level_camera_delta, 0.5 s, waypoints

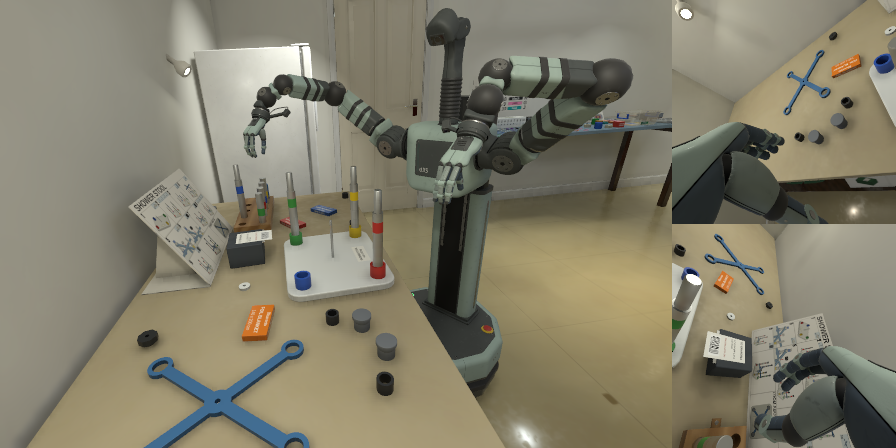R -284 206 1145, 0 100 0, -49 1 -87, 36, tips 12 15 104, 20 64 106, 5 64 105, -9 34 55. L 235 227 674, 0 100 0, 71 0 70, 81, tips 13 10 103, 18 -89 104, 3 -89 105, -11 -90 102. Base. Camera 521, -2 40 92, 100 5 0

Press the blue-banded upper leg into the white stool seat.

R379515596501544500500t500500500m500501500r500500500 L500500500 B500500500
